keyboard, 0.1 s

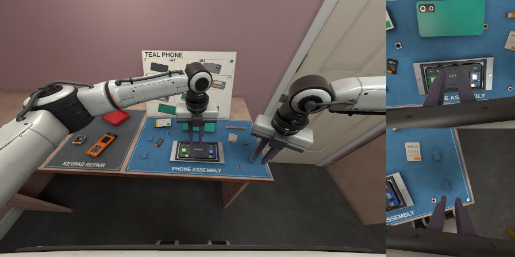R 232 405 223, 1 100 0, 88 -1 -47, 21. L 11 416 314, 0 100 0, 100 0 2, 24. Base. Head 0 48. Camera 471, 0 74 67, 100 0 0

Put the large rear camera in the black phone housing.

R> a14 f7 w1 L> a20 w12 q1
